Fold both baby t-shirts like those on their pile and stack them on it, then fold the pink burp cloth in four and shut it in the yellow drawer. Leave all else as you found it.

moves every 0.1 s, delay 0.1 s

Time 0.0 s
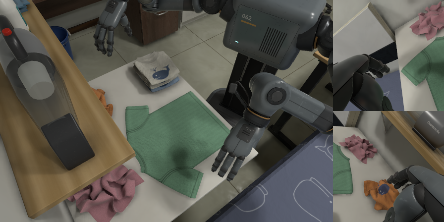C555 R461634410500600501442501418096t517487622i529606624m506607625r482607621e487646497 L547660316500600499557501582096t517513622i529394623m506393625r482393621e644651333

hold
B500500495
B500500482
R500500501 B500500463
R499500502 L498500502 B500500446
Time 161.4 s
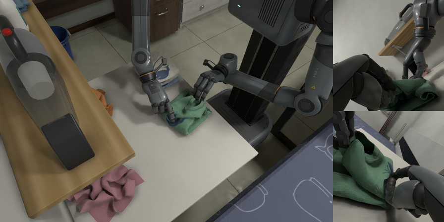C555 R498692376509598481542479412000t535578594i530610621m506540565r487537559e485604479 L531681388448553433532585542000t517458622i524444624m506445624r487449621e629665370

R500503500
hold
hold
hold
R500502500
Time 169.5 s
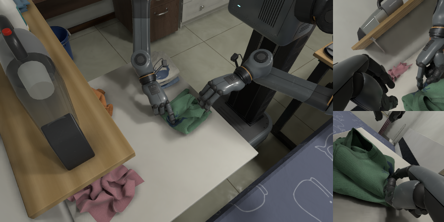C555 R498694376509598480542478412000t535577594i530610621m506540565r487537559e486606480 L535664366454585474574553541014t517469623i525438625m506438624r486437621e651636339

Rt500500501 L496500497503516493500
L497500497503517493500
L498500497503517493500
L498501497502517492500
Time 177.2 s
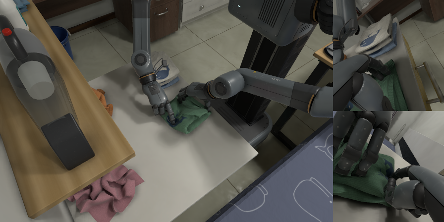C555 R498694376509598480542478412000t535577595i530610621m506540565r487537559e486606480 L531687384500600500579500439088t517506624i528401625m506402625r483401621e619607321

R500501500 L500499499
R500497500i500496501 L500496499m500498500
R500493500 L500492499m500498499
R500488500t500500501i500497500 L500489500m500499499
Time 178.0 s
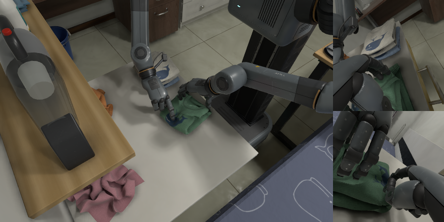C555 R498686376509598481542479412000t535577595i529608621m506540565r487537559e485600480 L531680383500600500579500439088t517506624i528401625m506401624r483401621e620603321

R500485501i500501500 L500488497r500501500
R497487504 L501488494t500496501i500502500m500502500r500502500
R494487507 L502489490t500498500
R491487510 L503490486t500498500m500501500e508482499
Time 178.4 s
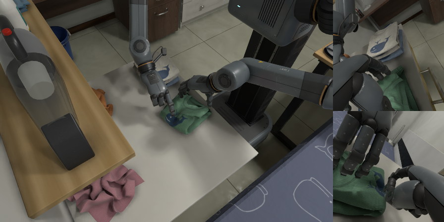C555 R497679377509598481542479412000t535577595i530610621m506540565r487537559e485595482 L531675381500600500579500439085t517504624i528403625m506402624r483402621e621598320

R489487513 L504490483t500494501i500503501m500502501r500502500
R487488515 L504490479t500499499i500502500m500502500r500502500
R485489517 L504491477t500499500r500503500
R484489518 L504491475t500503499i500499499
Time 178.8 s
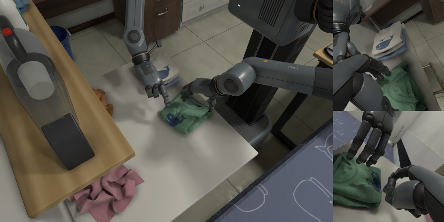C555 R492674383509598481542479412000t535577595i530610621m506540565r487537559e485590487 L533671373500600500579500439079t517500624i528406625m506404625r483404621e626591321

R484490519 L505492474t500499500i500500499r500504500
R484490519 L505492474t500497500i500501500m500501500
R484490519 L505492475t500499500i500503500m500502500r500502500
R484491519 L506493476t500497499i500505500m500505500r500502500
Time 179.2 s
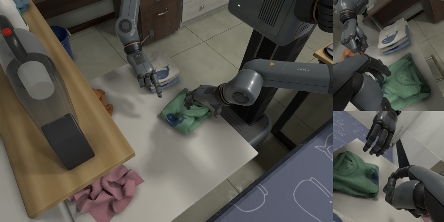C555 R486670390509598481542479412000t535577595i530610621m506540565r487537559e486587494 L535667364500600500579500439078t517500624i528406624m506405624r483408621e632585322

R485493517 L505494478t500499500i500502500m500501500
R491496510 L503496487t500493500i500504500m500502500
L501499495t500498500i500502500
L500500499t500494500i500504500m500502500
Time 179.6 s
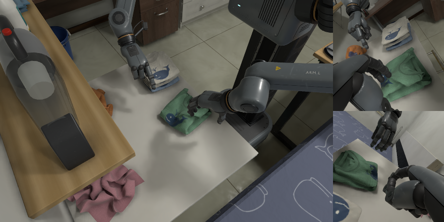C555 R480667397509598481542479412000t535577595i530610621m506540565r487537559e487585499 L537665355500600500579500439072t517497624i528410625m506408625r484410621e636583323

Lt499502500i500499500
hold
hold
Lt500501500 B498500500
B496500500
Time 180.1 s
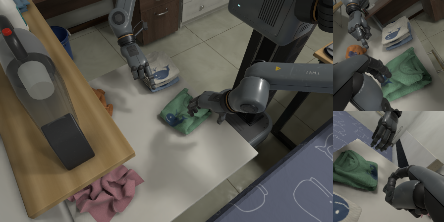C555 R480667397509598481542479412000t535577595i530610621m506540565r487537559e487585499 L537665355500600500579500439069t517496624i527411625m506410625r484410621e636583323

B495500500
B494500500
B493500500
B492500500
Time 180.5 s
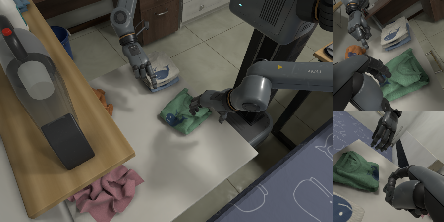C555 R482667398509598481542479412000t535577595i530610621m506540565r487537559e489585500 L539665356500600500579500439070t517496624i527410625m506410625r484410621e637583324

B491500500
B490500500
B490500500
B489500500
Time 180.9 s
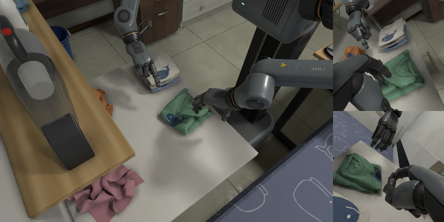C555 R485667400509598481542479412000t535577595i530610621m506540565r487537559e492585503 L542665358500600500579500439070t517496624i527410625m506410625r484410621e640583326

B489500500
B490500500
B490500500
B491500500
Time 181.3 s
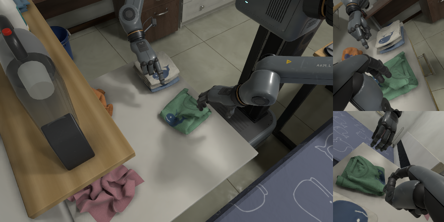C555 R489667403509598481542479412000t535577595i530610621m506540565r487537559e496585505 L545665361500600500579500439070t517496624i527410625m506410625r484410621e644583329

B491500500
B492500500
B493500500
B495500500
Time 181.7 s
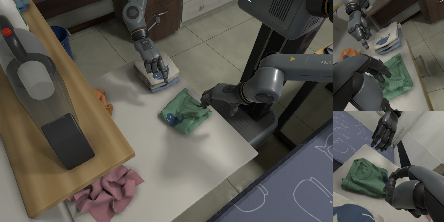C555 R492667405509598481542479412000t535577595i530610621m506540565r487537559e499585508 L549665363500600500579500439070t517496624i527410625m506410625r484410621e647583331

B496500500
B497500500
hold
hold
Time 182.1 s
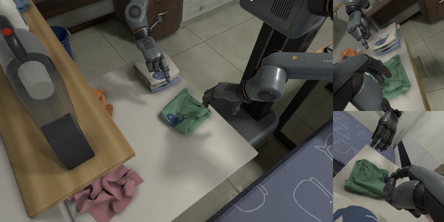C555 R493667406509598481542479412000t535577595i530610621m506540565r487537559e500585509 L550665364500600500579500439070t517496624i527410625m506410625r484410621e649583332

hold
hold
hold
hold
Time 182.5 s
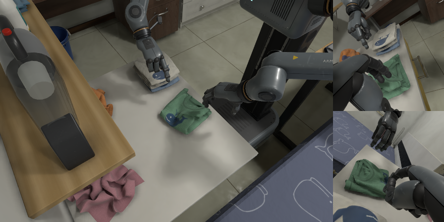C555 R493667406509598481542479412000t535577595i530610621m506540565r487537559e500585509 L550665364500600500579500439070t517496624i527410625m506410625r484410621e649583332

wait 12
R501499500500501500500 L498500500500499500500t500501500i500501500
R503499501499502500500 L495500500500497500500t500499500m500501500r500501500
R504499501499502500500 L493500500500496500500t500497500i500503500
R504498501499503499500 L493500501500496500500t500499500i500501500m500502500r500502500
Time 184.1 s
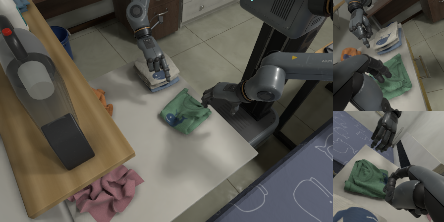C555 R494667406508598480541479411000t535577595i530610621m506540565r487537559e501585510 L549665364500600500581500441070t517497624i527411625m506410625r484410621e648583332

R503497501499503499500 L492500500500495500500t500499500i500502500
R504498502499503500500 L492500500499495500500i500500501
R504498502499503500500 L491500500499495499500t500497500i500502500r500501500
R505498502499504499500 L491499501500494499500t500499500i500501500m500501500r500501500
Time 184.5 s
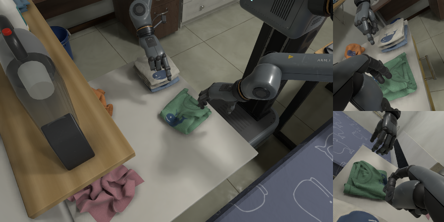C555 R496666407508597479536477410000t535577595i530610621m506540565r487537559e501585512 L545665364501600500585499447066t517495624i527413625m506412625r484412621e646584331

R505498502499504499500 L490500500500493500500t500498500r500501500
R506498502499504500500 L490500499499493500500t500494500i500503500m500503500r500502500
R506497502499504500500 L489500500499493499500t500499500i500501500m500501500
R505497503498504499500 L488500500499492499500t500496500i500503500m500502500r500502500
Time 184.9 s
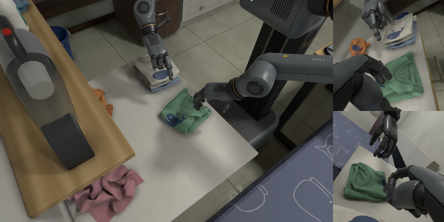C555 R498665408508597477531476408000t535577595i530610621m506540565r487537559e502584515 L541665364502600499589498455061t517492624i527415625m506413625r484413621e643585331

R505498504498505499500 L488500500500491499500t500502500i500499500
R505498504498505500500 L488500500500491499500t500501500i500500499m500501500r500501500
R506497503498505500500 L488500500499491499500i500499500m500501500r500501500
R507497503498505499500 L488500500499490499500t500501500i500501500r500501500
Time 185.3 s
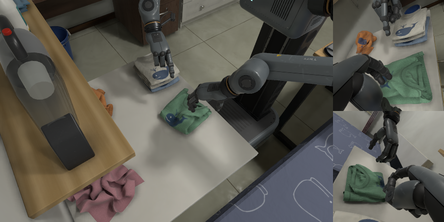C555 R500664409506596473524473407000t535577595i530610621m506540565r487537559e504585520 L536665364504600499595496468059t517491624i527416624m506415625r484415621e639588330

R507498504498505499500 L487500501500490499500t500496500i500503501m500501500r500501500
R506498505498505499500 L487500500500490499500t500499500i500501500m500502500r500502500
R506498505498505500500 L487500500499489498500t500498500i500502500m500501500
R506498504497505500500 L486500500499489498500t500494500i500504500m500503500
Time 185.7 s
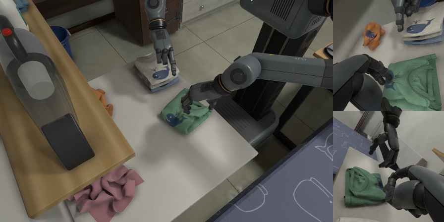C555 R503663411505595470516470406000t535577595i530610621m506540565r487537559e506586524 L530665364506600500598494483056t517489624i527417625m506416625r484416621e634591330

R507499504497505499500 L486500500499489498500t500499500i500501500m500501500e484502500
R507499505497505499500 L487500500500488498500t500495500i500503500m500503500r500501500
R507498505497505500500 L486500500500487498500t500502500i500498500m500501500
R506499505497505500500 L486501501500486498500i500499500r500501500
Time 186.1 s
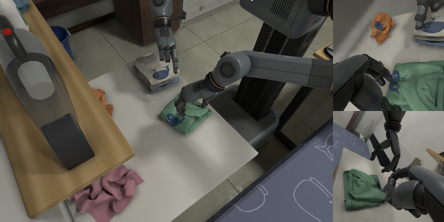C555 R505662412504594466510466406000t535577595i530610621m506540565r487537559e509589530 L525665364509600500600491499051t517486624i527420625m506418625r484417621e627592330

R505499506497505500500 L485501500500485497500
R505499506497505500500 L486502500500485497500
R503499504 L491502500500490498500
L497501500
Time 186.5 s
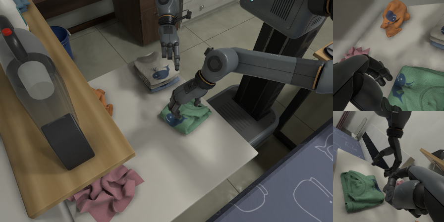C555 R508662415501592462502462408000t535577595i530610621m506540565r487537559e513594536 L518665364513599503597487523053t517488624i527419625m506419625r484418621e619595331

hold
hold
hold
hold
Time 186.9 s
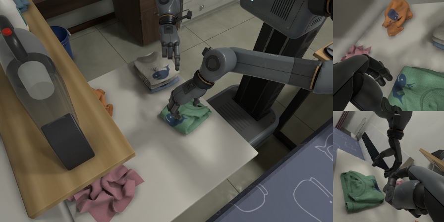C555 R508662415501592462502462408000t535577595i530610621m506540565r487537559e513594537 L518665364513599504596487524053t517488624i527419625m506419625r484418621e617596332

R502500503499502500500 L493502500500492498500r500501500
R504499507497504500500 L487504500501484497500
R505499509497504500500 L484505501501482496500t500499500i500501500m500501500
R504499509497504500500 L485505500501482496500t500500499i500501500r500501500
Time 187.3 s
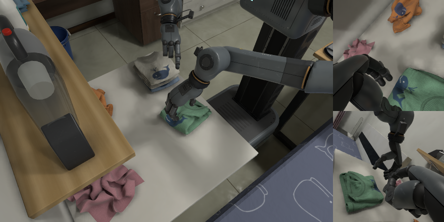C555 R509662417499591459499459409000t535577595i530610621m506540565r487537559e515597540 L515667364515599507591483538053t517488624i527419625m506419625r484419621e613597333

R504499508496505500500 L486506500501483497500t500496500i500502500
R505500507496505500500 L487507499502484497500t500499500i500501500e479504509
R504500507497504500500 L489507500502486497500e483503508
R504500508497504500500 L491506500501488498500e486503507
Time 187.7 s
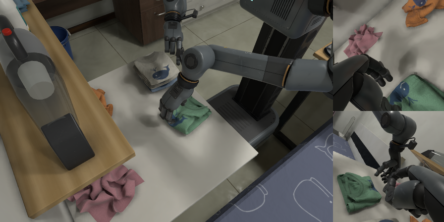C555 R510661420497590456493455411000t535577595i530610621m506540565r487537559e522603546 L509669364518598513580478556049t517486624i527420625m506419625r484419621e604600336

R504500508497504501500 L493507500501490498500
R505500507497505501500 L494507499501492499500
R505500506497505500500 L497507500501495499500
R505500506498504500500 L499507500
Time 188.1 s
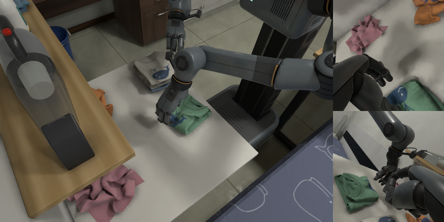C555 R512661423493587452488452413000t535577595i530610621m506540565r487537559e529609551 L506672365518597518569475568050t517486624i527420625m506419625r484419621e599602339

R505500505498504501500 L500508500
R504500505498504501500 L500508500
R504500505498504500500 L500508500
R505500504498504500500 L500508500
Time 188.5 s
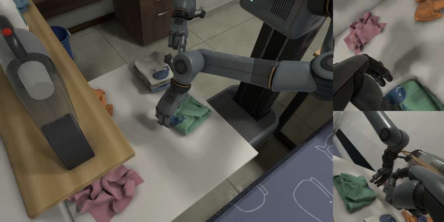C555 R514661425489586449483448416000t535577595i530610621m506540565r487537559e536614555 L505676365518596519568474569050t517486624i527420625m506419625r484419621e598603340

R505500504498504501500 L500509500
R504500504498504501500 L500509500
R504500504498503500500 L500509500
R504500503498503500500 L500509500
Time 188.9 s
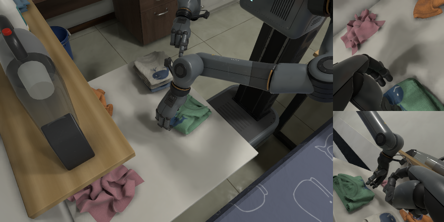C555 R516661427486584448478446419000t535577595i530610621m506540565r487537559e543619557 L505679365518597519568474569050t517486624i527420625m506419625r484419621e598605340

R503500503499503501500 L500509500
R503500503499503501500 L501508500
R503500503499503500500 L501507500
R503500503499503500500 L500507500
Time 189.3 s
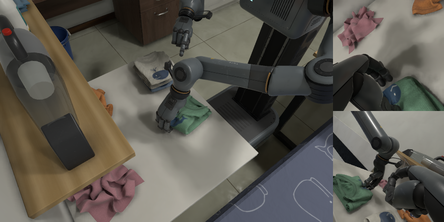C555 R517661429483583447475444421000t535577595i530610621m506540565r487537559e548622559 L506683365518597519568474569050t517486624i527420625m506419625r484419621e597608341

R503500502499502500500 L500506500
R502500501499502500500 L500505500
R501500501 L500503500
hold
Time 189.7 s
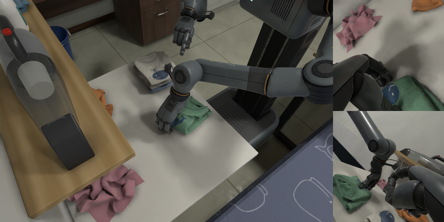C555 R518661429481582446472443423000t535577595i530610621m506540565r487537559e553625559 L505686364518597518568474569050t517486624i527421625m506419625r484419621e597609341

hold
Li500499500
hold
L502501502
L503501503
R501500500 L504501503
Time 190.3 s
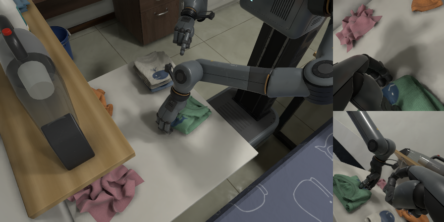C555 R518661429481582446472443423000t535577595i530610621m506540565r487537559e553625560 L506686365518597518568474569050t517486624i527420625m506419625r484419621e597609341

R501500500499501501500 L505501504
L506501504
L507501505
R500500500500501500500 L507501505e503497498
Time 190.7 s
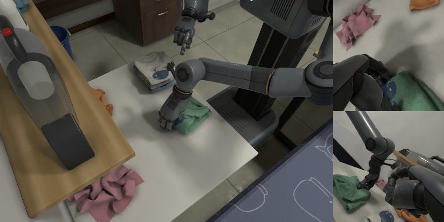C555 R519661430480581446472442424000t535577595i530610621m506540565r487537559e555627559 L508686367518597518568474569050t517486624i527419625m506419625r484419621e598609341

L508501505i500501500
R501500501499501500500 L508501506500501500500
R501500501499501500500 L509501507
R501500500499502501500 L509500507
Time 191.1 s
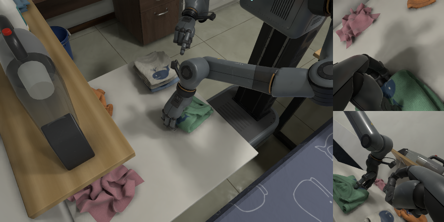C555 R519661430479581445471441424000t535577595i530610621m506540565r487537559e557627559 L510686369518597518569475568050t517486624i527420625m506419625r484419621e600608340

R501500500 L509500507
R501500501499501500500 L508500507
R501499501499501500500 L508500507500501499500
L508500507
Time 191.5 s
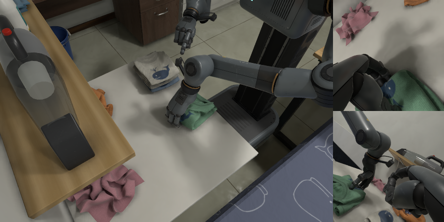C555 R519661430477580445470440426000t535577595i530610621m506540565r487537559e560629559 L514686372518597518569475568050t517486624i527420625m506419625r484419621e602609339

R501500500500502500500 L508500507
R501501500499502500500 L508500506
L508500505501501500500
L507500505
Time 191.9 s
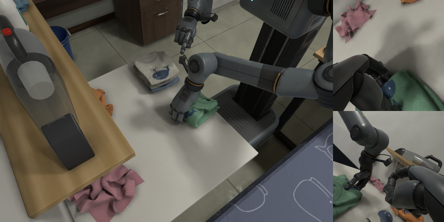C555 R519661430476580444468439427000t535577595i530610621m506540565r487537559e562631559 L518686375519597518569474567050t517486624i527420625m506419625r484419621e603609338

R500499500500501501500 L506500505
L505501505
R501500501499501500500 L505500504e500497499
L505500504500501500500
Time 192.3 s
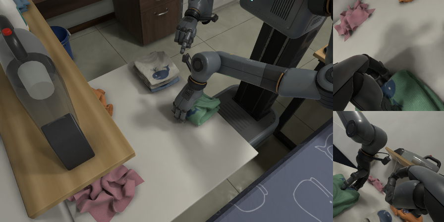C555 R519661430475579444468439428000t535577595i530610621m506540565r487537559e564632559 L520686377519597518570474567050t517486624i527420625m506419625r484419621e605609338

L504500503
hold
hold
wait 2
Li500499500
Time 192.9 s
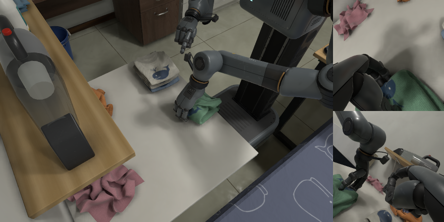C555 R519661430475579444467438428000t535577595i530610621m506540565r487537559e565633559 L522686378519597518570474566050t517486624i527420625m506419625r484419621e605609337

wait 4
Rt500490511i500499501m500499507r500499502
Rt496468525i500498502m500504531r501496516
Rt489433529i500497502m500528552r500517550
Rt485425517i500497502m500560549r497550559
Rt486444502r495566539
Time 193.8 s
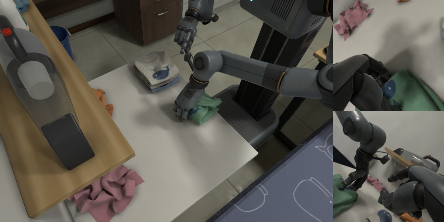C555 R519661430475579444467439428015t531545620i529609622m506545599r488534583e565633559 L522686378519597518570474566050t517486624i527420625m506419625r484419621e605609337

Rt491470496m500533506r495553511
Rm500518499
Rr499511498
Rm500506499
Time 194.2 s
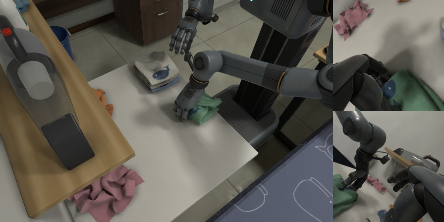C555 R519661430475579444467438428096t517489622i529607623m506601625r482603622e565633559 L522686378519597518570474566050t517486624i527420625m506419625r484419621e605609337

Rt500499500
hold
hold
R505502499498501501500t500501500i500499500m500499500r500499500
R510504498497501502500t500502501i500497501m500498500r500497500
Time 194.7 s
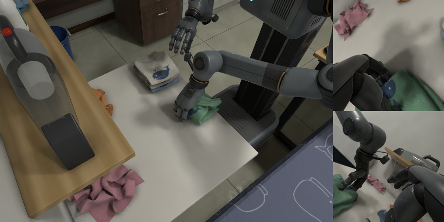C555 R519661430475579444467438428096t517487622i529607623m506607624r482607621e565633559 L522686378519597518570474566050t517486624i527420625m506419625r484419621e605609337

R514505498496502503500m500498500
R516507497494502503500t500503501i500497501m500497500r500497500
R518509496493502503500
R520510495494502503500t500504501i500497500m500497500r500497500
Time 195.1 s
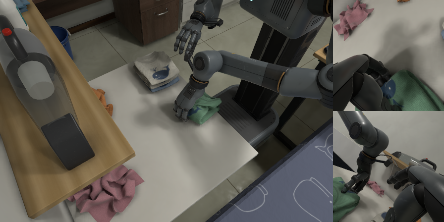C555 R525663429470574440468433433096t517489622i529604624m506605624r482604621e582640554 L522686378519597518570474566050t517486624i527420625m506419625r484419621e605609337

R520511494494502503500i500498500m500497500
R520512493493502503500t500504500i500497500m500497500r500497500 Li500501500
R520514491492503503500t500505501i500498501m500499500
R518513489493503504500t500508501i500495501m500498500e547493458
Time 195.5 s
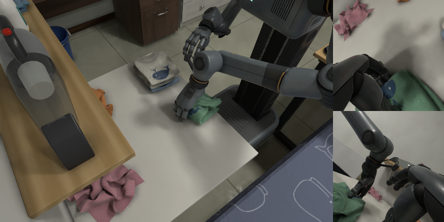C555 R532667427466567435469426440092t517493623i529600624m506601624r483601621e611644540 L522686378519597518570474566050t517486624i527420625m506419625r484419621e605609337

R510508493496502503500t499500500i500499500r500499500e517496483
Re494500507
R499501501500500499500e486502516
Rt500498500e486501515 Li500499500
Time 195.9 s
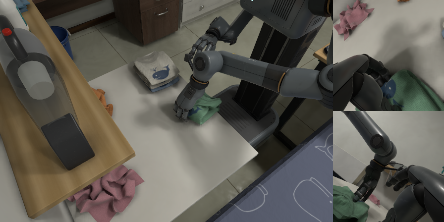C555 R539671423460560431471420447085t517497624i528598625m506599624r483599621e621642531 L522686378519597518570474566050t517486624i527421625m506419625r484419621e605608337

Re488500513
Re490500511
Re491500509
R500500500500501500500t500501500i500499500m500498500r500498500e493500507
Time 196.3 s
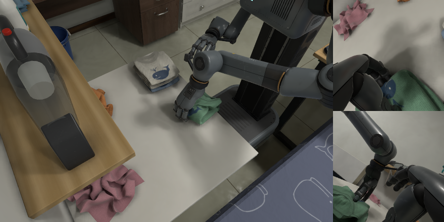C555 R538671423461561431470420447088t516495624i528598625m506599624r483599621e616643536 L522686378519597518570474566050t517486624i527420625m506419625r484419621e605608337

R505505494498502501500t500502500m500499500e502501497
R511512487496503503500t500500499m500499500
R514516482494504504500t501500500m500499500r500498500
R513517481494504503500t500504501i500497500m500497500
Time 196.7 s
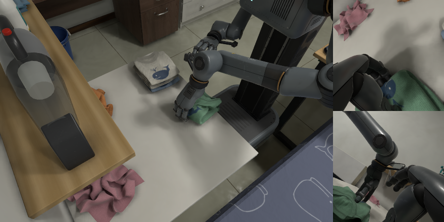C555 R541674421458557430471418451085t517496624i528597625m506598624r483597621e617643535 L522686378519597518570474566050t517486624i527420625m506419625r484419621e605608337

R508511486497503502500t500501500i500499500m500499500e505506485
R503504495t500505500i500498500m500499500e495504501
R501501500500500500500t500499499i500500499e488503511
Rt500499500i500499500e486503512
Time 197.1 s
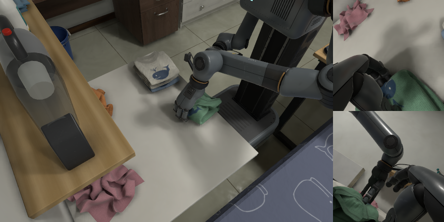C555 R544678415453552429472415456081t517499624i528595625m506596624r483596621e619646529 L522686378519597518570474566050t517486624i527420625m506419625r484419621e605608337

R500500500t500499500i500501500e486502511
Re486502511
R502503495499501500500t500502500i500498500m500499500r500498500
R506511487497503502500t500506501i500495501m500498501e496510490
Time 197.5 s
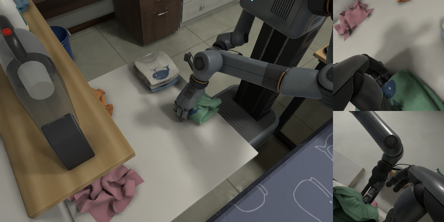C555 R544678415453552429472415456081t517498624i528595625m506596624r483596621e613647534 L522686378519597518570474566050t517486624i527420625m506419625r484419621e605608337

R509516481496504503500t499500500i500499500m500499500r500498500e497513482
R509517480496504502500t500503500i500498500m500498500e498513480
R506516482497504502500t500499500i500500499r500499500e499512480
R505516485498504502500t500501500i500499500e498510481
